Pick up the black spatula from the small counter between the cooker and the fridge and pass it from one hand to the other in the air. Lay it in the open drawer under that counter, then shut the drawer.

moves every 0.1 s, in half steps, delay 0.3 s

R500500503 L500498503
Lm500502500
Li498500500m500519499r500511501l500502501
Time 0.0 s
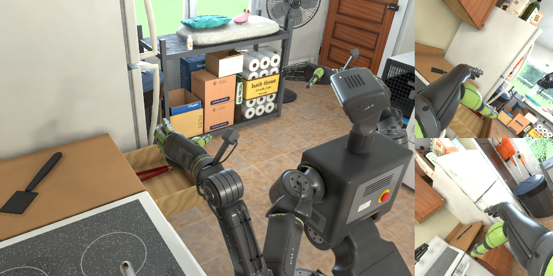C533 R580618537418511443442483580096t515488623i521606624m504606625r487607622l472604602e686672559 L489612434505518598595528490096t515512623i521394624m504394625r487393622l472396602e536678358

Li496500500m500544485r500542494l502524507
Li495500500m501555462r502563467l506554496
Lm502541456r503551448l507561468
Li498500500m502517469r502523457l505539455
Ll501511465
Lm500501494l500500486
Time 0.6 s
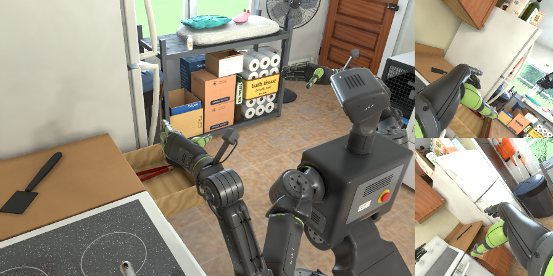C533 R580618537418511443442483580096t515488623i521606624m504606625r487607622l472604602e686672559 L489612434505518598595528490076t515512623i517395624m505448599r488450602l476438605e536678358

Rt500501500i500499500m500499500r500499500l500499500 Lm500500496r500500498l501500496
R497500503497500497500t500512501i500488501m500488500r500488500l500491505 L509482521497494497500m500500497r500500498l501500498e484480500
R493502502493502496500t500511501i500486501l500492504 L524454549494482492500r500500498l501500498e473436495
R486506501488504492500t500514501i500487501m500488500r500489500 L528440569491476489500r500500498e463400497
R480508502481504489500t500513500i500488500m500488500r500488500l501489503 L520442575488474490500r500500498l500500499
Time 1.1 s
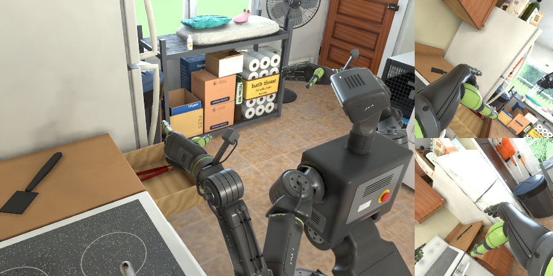C533 R580618537418511443442483580096t515489623i521604625m504605625r487606622l472603603e686672559 L489612434505518598596527491072t515512623i515394624m506456575r490460570l479462563e536678358

R475508502478504486500t500512500i500489500m500488500r500488500l500487502 L507450575489476491500l500499499e426392534
R473510501478506486500t500512500i500490500m500488500r500488500l500489501 L491462569489478491500e410410552
R470510501476506485500t500506500i500498500m500499500r500494500l500496499 L474474562491480489500r500499499l500499499e448414542
R470510498475506484500t500501500i500498500m500498500r500498500l500502499 L459488557489484491500e482424527
R471510497473506482500t500500499i500498500m500499500r500497500l500499500 L448502555490486494500
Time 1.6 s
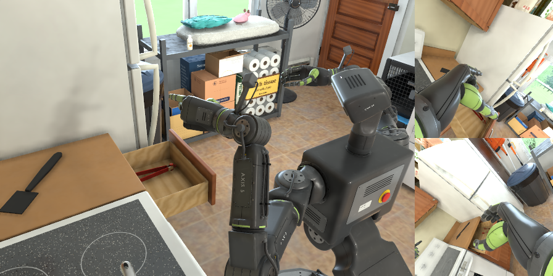C533 R575620537417510445444502583058t515510624i521582626m504584625r488584622l473583610e680669561 L493598452485529595598519510072t515512623i515394624m506456575r490461567l479461560e523652361

R470512498472506481500t501514498i500490499m500493499 L434514549488488495500
R467512498472506481500t500502500i500498500m500499500 L424524543487490494500
R466512500473506482500t501513499i500493499m500495500 L415532538487492494500
R467512498473506482500t499495501i500504500m500499500 L413538534487494497500
R467510498472506481500i500503500m500499500 L414540529489494498500
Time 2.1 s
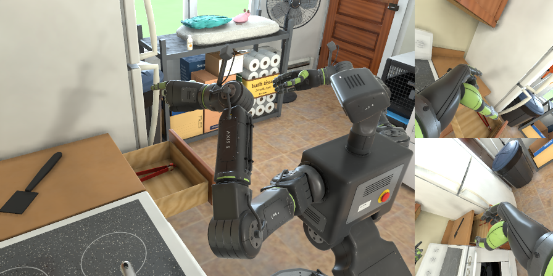C533 R566623536416510447452532582041t516521623i521574625m504578625r488578622l473580609e670664565 L478598466474541588597513522072t515512623i515394624m506456575r490460566l479461559e516632370

R469510497470506482500 L414542524490494497500
R470512498472506484500 L415544522490494497500
R470510498473506482500 L417544521490494497500
R469510497472506481500 L421544519490494497500
R469510497472506481500 L423544516490492497500e480488530
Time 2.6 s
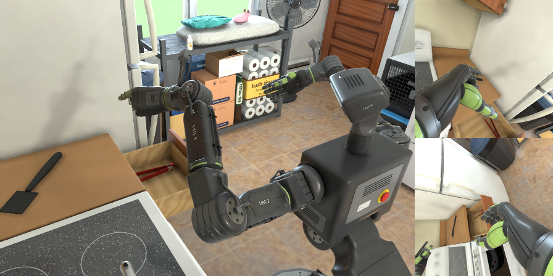C533 R556627535415511449465560572045t515517624i521577625m504577625r488578622l473580609e658658567 L453610474471552581596512526072t515512623i515394624m506456575r490460566l479461559e508628378

R470512498472506481500 L426542513490492497500e482486530
R470510498473506482500 L430540511491494498500e481490531
R470510498473506482500 L433538511493494496500
R470510495473506482500 L434538509493492496500
R470510495472506481500 L438538505493492496500
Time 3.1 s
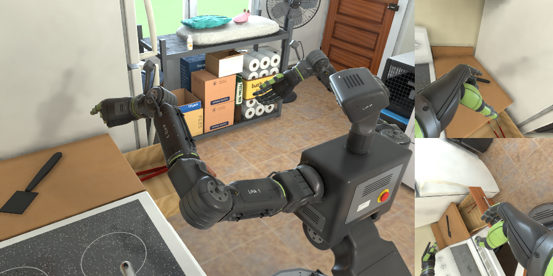C533 R547630535414513451482582554045t515517624i521577625m504577625r488578622l473580609e647654567 L430623478469561573595511531072t515512623i515394624m506456575r490460566l479461559e501626386

R470510498470508482500 L442538503494492495500
R471510497472508484500 L443536502494492495500
R470510495473506482500 L446536501494494495500
R470510495473504482500 L447538497494494495500
R470510495473506482500 L447540494494492495500
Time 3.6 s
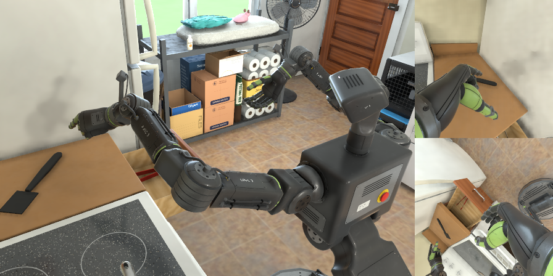C533 R538634534413515453500595530045t515517624i521577625m504577625r488578622l473580609e636651565 L412635480468568566593508536072t515512623i515394624m506456575r490460566l479461559e496624396

R471510497473506482500 L450540491494492495500
R473508498473506482500 L452538488494494495500
R479506497479504487500 L454540487495494493500
R487504497487504494500 L453544484495494493500
R497502497493502496500 L456544481495494496500
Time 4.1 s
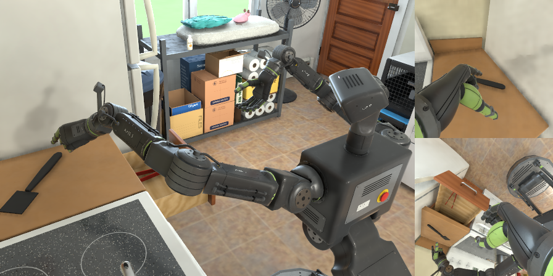C533 R528637533413518454518598503045t515517624i521577625m504577625r488578622l473580609e625650562 L396647478469574560591505541072t515512623i515394624m506456575r490460566l479461559e492623408

L459540481497496495500
L464536480497496495500
L469532481
L479524485498498499500
L488518487
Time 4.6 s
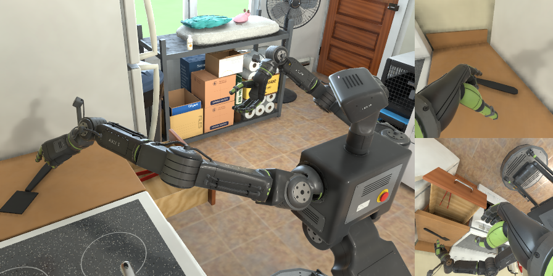C533 R526638533413519454524597494045t515517624i521577625m504577625r488578622l473580609e621649560 L383660474471578555589501545072t515512623i515394624m506456575r490460566l479461559e487628418

L494506492498500499500
hold
hold
R503498500 L506498500
hold
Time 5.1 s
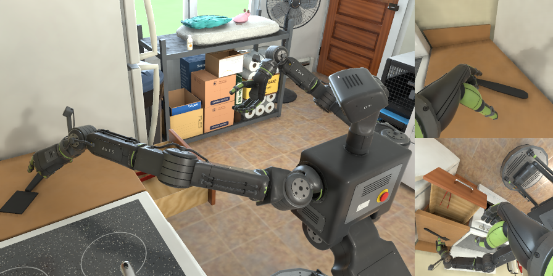C533 R526638533413518454524597494045t515517624i521577625m504577625r488578622l473580609e621649560 L378666471472580554589500546072t515512623i515394624m506456575r490460566l479461559e484632424

hold
hold
hold
R506496500 L506492500
hold
R504496498 L506494500
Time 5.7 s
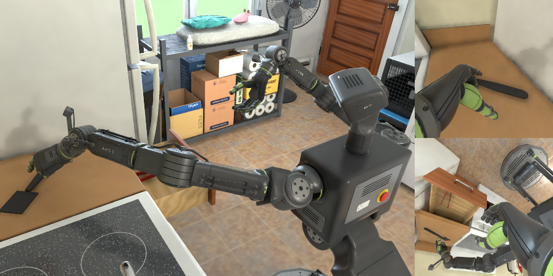C533 R526638533413518454524597494045t515517624i521577625m504577625r488578622l473580609e621649560 L378666471472580554589500546072t515512623i515394624m506456575r490460566l479461559e484632424

hold
hold
L502502501500498500500
L497508503
L491518508502498501500
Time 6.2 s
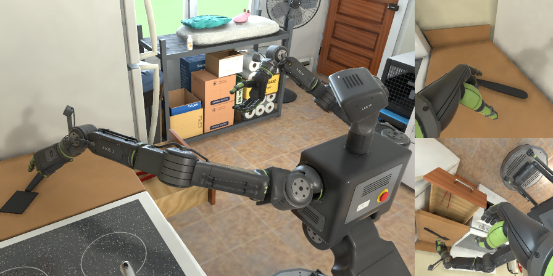C533 R526638533413518454524597494045t515517624i521577625m504577625r488578622l473580609e621649560 L378666471472580554589500546072t515512623i515394624m506456575r490460566l479461559e484632424

L484526513502496501500
L483530514502496501500
L484530513502496501500
L491528508
L496524502
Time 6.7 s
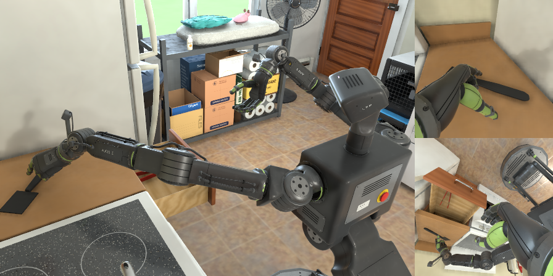C533 R526638533413518454524597494045t515517624i521577625m504577625r488578622l473580609e621649560 L375671473471579554588500548072t515512623i515394624m506456575r490460566l479461559e483635429

L500516500
L503508500t500495501i500505501
L507500498498502499500t500488502i500511502
L511500493496504499500t499488501i499513501
L514502493496506499500t499486501i499515501
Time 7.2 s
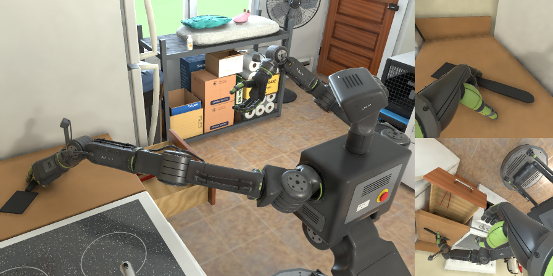C533 R526638533413518454524597494045t515517624i521577625m504577625r488578622l473580609e621649560 L372678475470579554587500549072t515513623i515395624m506456575r490460566l479461559e481642436

L515504492497508497500t498488500i499513500
L515504489495510496500t497487500i499514500
L516504490493510496500t497488500i499513500
R503498500 L519504490493510496500t497496500i499505500m500500499
L519506490494510495500t498491500i500509500m500500497r500500498l500500498
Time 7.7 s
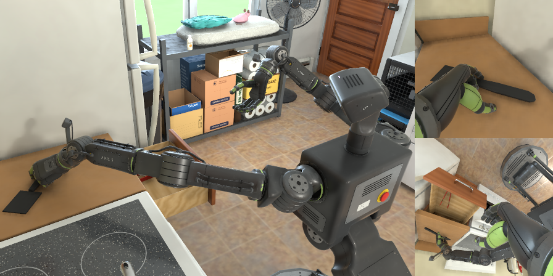C533 R526638533413518454524597494045t515517624i521577625m504577625r488578622l473580609e621649560 L374678474473580554590500545048t518496625i516410625m506456575r490460566l479461559e481640433

L519506490495510496500t498487499i500514499r500500497
L520506488495512496500t498486499i500515499m500500497r500500497l501500497
L522506490493512496500t498487498i500515498m500500497r500500497
L521504491493512496500t498495499i500507499m500500497r500500497l501499498
L519504490493510496500t497499500i499503500m500500497r500500497l501499498
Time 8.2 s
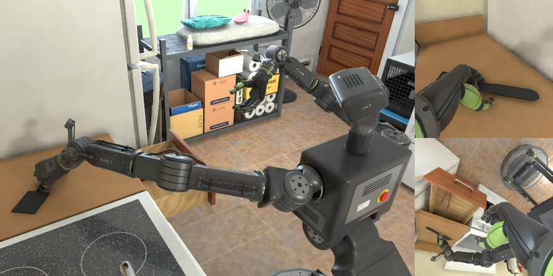C533 R526638533413518454524597494045t515517624i521577625m504577625r488578622l473580609e621649560 L378677472480583552593501536026t518481624i516424625m506456572r490460564l478461558e482639427

L518504492493510496500t498506501i499497501m500500497r500500497l500500498
L518504492494510498500t498506501m500500499r500499500l499500500
L518504492495510496500t498510501i499493501m500500503r500499502l500500502
L516506490495510496500
L513506490497508497500m500500504r500500503l501501503
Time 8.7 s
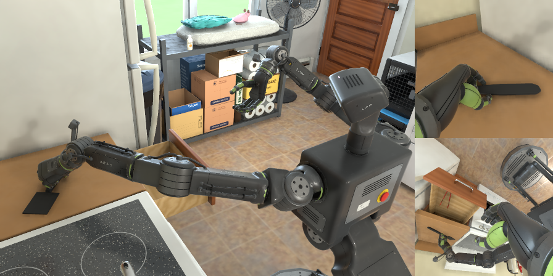C533 R526638533413518454524597494045t515517624i521577625m504577625r488578622l473580609e621649560 L382677470486586549597501526018t517475624i516429625m506456567r490460560l479460554e483638422

L512506492497508497500
L511506491498506499500
hold
hold
hold
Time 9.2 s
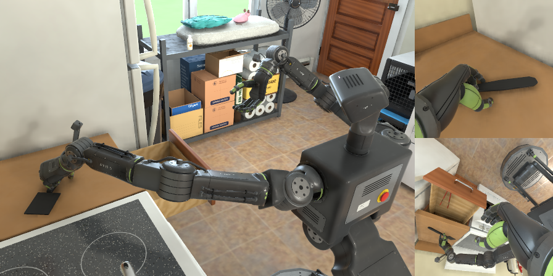C533 R526638533413518454524597494045t515517624i521577625m504577625r488578622l473580609e621649560 L384677469491587548598501518029t517482624i516421626m506456572r490459564l479461558e483638418

L500500497497508497500i499501499m500500501r500500501l500500501
L494496500497516497500t498497500i499505499m500500502r500500502l500500502
L492496503498518499500t499493499i500506499r500500501l500500501
L493500505500516500500t500487498i501509499m500500498r500500498l500499498
L500500503502510501500t500484497i501513498m500500497r500500497l501500497
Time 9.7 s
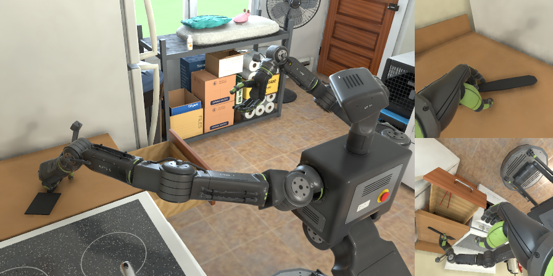C533 R526638533413518454524597494045t515517624i521577625m504577625r488578622l473580609e621649560 L384677468494588548599500513029t516483625i515423625m506456572r490460565l479461559e483639418

Lm500500497r500500497l501500497
L504498498t500494499i500506499m500500497r500500497l501499498
Lt500500501i500500501m500500497r500500497l500500498
Lm500500497r500500497l500500498
Lt500497500i500503500m500500497r500500497l500500498
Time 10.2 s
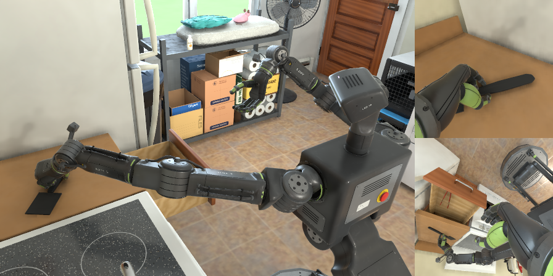C533 R526638533413518454524597494045t515517624i521577625m504577625r488578622l473580609e621649560 L383677469498587549600500503011t516471623i516433624m506456570r490460562l479461556e481642425

L506496500t500495499i500505499m500500497l500499498
L508490499t500494498i501506498m500500497r500499498l500499498
L515476497t500496499i501505499
L522458495i500505499m500499499l500499499
L529444493t500495499r499498499
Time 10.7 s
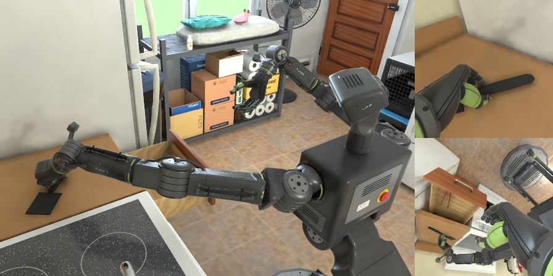C533 R526638533413518454524597494045t515517624i521577625m504577625r488578622l473580609e621649560 L383677469498587549600500503012t516471624i515433625m506456565r490460558l479460553e481642425

L534438495r499499500
L528450495t500493499i501507499
L518468497t500492498i501508498r500499499
L510484498t501490498i502510498m500500499
Lt501489497i502511497l500500499
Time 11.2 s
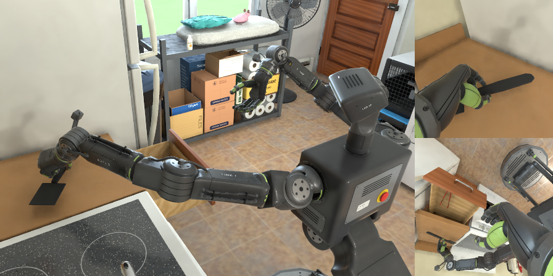C533 R526638533413518454524597494045t515517624i521577625m504577625r488578622l473580609e621649560 L389665468498587549600500504012t516471624i515433625m506455564r490458557l478458552e484636417

Lt501488497i502512497
hold
L507494501500502500500t501487496i501513496
L513490509500504497500
R501498498 L523484522498510496500
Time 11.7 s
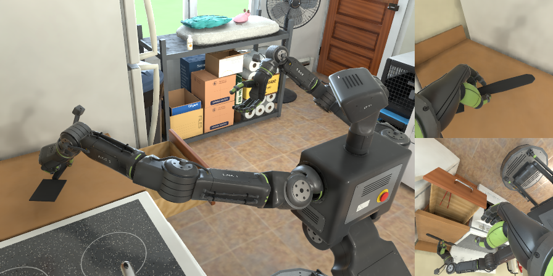C533 R526638533413518454524597494045t515517624i521577625m504577625r488578622l473580609e621649560 L390662468498587549600500504011t515470624i516433625m506455563r490457556l478458551e485635415

R498496499 L541474541497518492500
R497496497 L560464556496526486500
R495496496499502502500 L570460563497530485500
R491496495497502503500 L577460563497532485500
R485494493499502504500 L583460560499534486500
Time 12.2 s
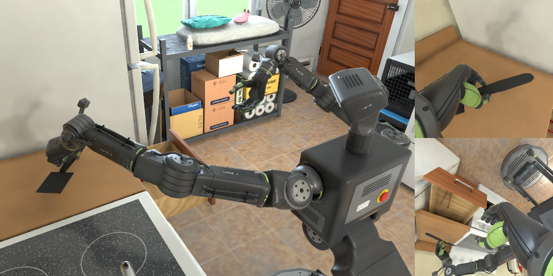C533 R525638533413518454524597494045t515517624i521577625m504577625r488578622l473580609e621649560 L397659474508588547600495493011t515470624i515434625m506455563r490457556l478458551e485633417

R481494492499502504500 L582462557500534487500
R479492490497502503500 L582466552502532489500
R478492492497502503500 L585468549502532491500
R478492492497502503500 L587468543502532491500e509482502
R478492492496502505500 L587468540504532493500
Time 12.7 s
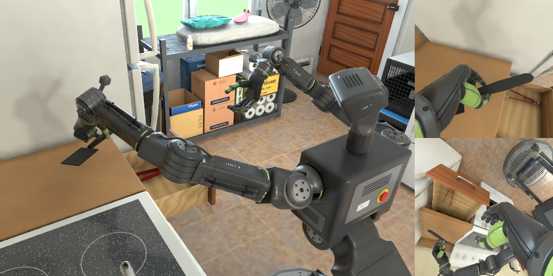C533 R521637532412515455521597492045t515517624i521577625m504577625r488578622l473580609e618649559 L418649491533586539591482463011t515470624i515434625m506455563r490457556l478458551e486627424

R481492492496502505500 L588470539504534495500
R482494493497502503500 L592472537504534495500
R485494493499502504500 L596474532503534497500
R487494494 L597474531504534498500
R493496496499502502500 L599474526506534500500
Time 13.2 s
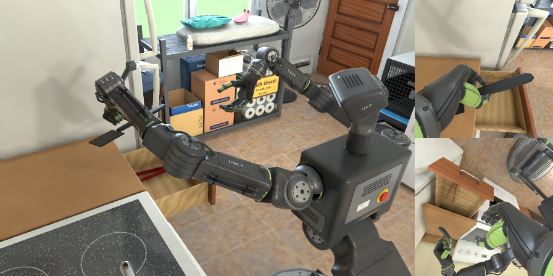C533 R514635530411511456518598488045t515517624i521577625m504577625r488578622l473580609e614648556 L443641503548583528574478437011t515470624i515434625m506455563r490457556l478458551e488623423

R497496497 L595476524504532501500
R500498497 L572482517503524503500
L546488511502516501500
R501498498 L523494504501508498500
L507496501
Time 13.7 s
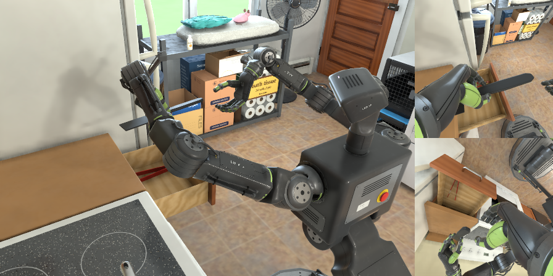C533 R511634529410509457516598487045t515517624i521577625m504577625r488578622l473580609e611648555 L469635510555583514551480416011t515470624i515434625m506455563r490457556l478458551e489621422

hold
hold
R498498499
R489500498500498503500
R477502493503496503500
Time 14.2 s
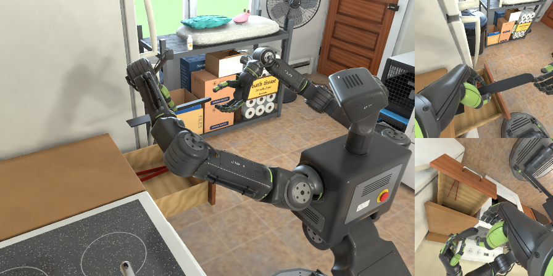C533 R510635528410509457516598488045t515517624i521577625m504577625r488578622l473580609e611647555 L472635511556582512547481414011t515470624i515434625m506455563r490457556l478458551e489620422

R469504490503496503500
R468502485e479482482
R469502484t500505500i500495500m500495500r500495500l500497500e483472483
R470500482500500500500e483472480
R475500484t500505500i500495500m500495500r500495500l500496500e483476480
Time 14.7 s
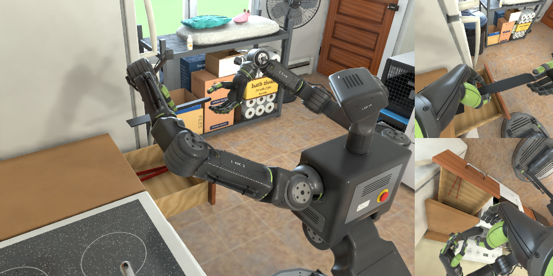C533 R504636527411508455515598489045t515517624i521577625m504577625r488578622l473580609e607647552 L472635511556582512547481414011t515470624i515434625m506455563r490457556l478458551e489620422

R482498487i500499500m500499500r500497500l500495500e487480484
R491498492t501510498i500495499m500498499e491486489
Rt500504499i500498500m500499500e498494496
Rt501509498i500494499m500497499
Rt500496501i500501501m500499501
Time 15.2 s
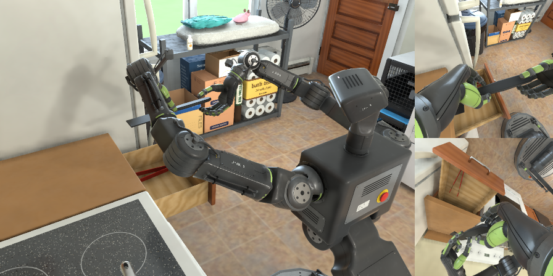C533 R496636523411509455515598489034t515523624i521572625m504572625r488572622l473574609e603640547 L472635511556582512547481414011t515470624i515434625m506455563r490457556l478458551e489620422

Rt500500501i500497500m500496500r500494500l500496500
Rt499500501i500497500
Ri500495500m500495500r500494500l500495500
Rt500503500i500496500m500496500r500494500l500495500
Rt500503500i500496500m500496500r500494500l500495500
